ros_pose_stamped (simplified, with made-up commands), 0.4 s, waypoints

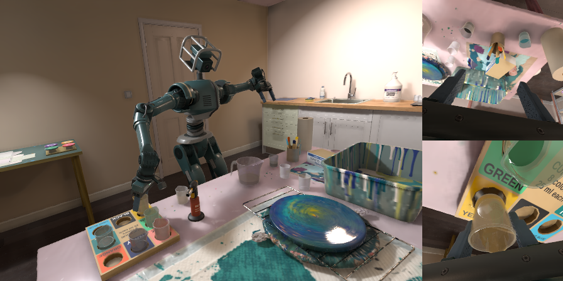R 269 -713 64, -30 -15 -94, 47 -88 -1, 55. L 408 246 389, 49 -13 -86, 26 97 0, 87. Base. Camera 1028 -1139 539, -61 74 -26, 78 62 -7
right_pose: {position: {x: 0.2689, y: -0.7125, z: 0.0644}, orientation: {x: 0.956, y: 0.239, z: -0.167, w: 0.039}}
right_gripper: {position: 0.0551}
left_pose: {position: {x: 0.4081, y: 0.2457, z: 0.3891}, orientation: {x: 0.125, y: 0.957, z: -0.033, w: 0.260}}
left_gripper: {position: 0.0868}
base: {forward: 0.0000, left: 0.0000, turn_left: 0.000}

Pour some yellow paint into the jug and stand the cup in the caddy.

right_pose: {position: {x: 0.2685, y: -0.7121, z: 0.0421}, orientation: {x: 0.956, y: 0.240, z: -0.167, w: 0.039}}
right_gripper: {position: 0.0486}
left_pose: {position: {x: 0.4080, y: 0.2458, z: 0.3890}, orientation: {x: 0.125, y: 0.957, z: -0.033, w: 0.260}}
base: {forward: 0.0000, left: 0.0001, turn_left: 0.000}
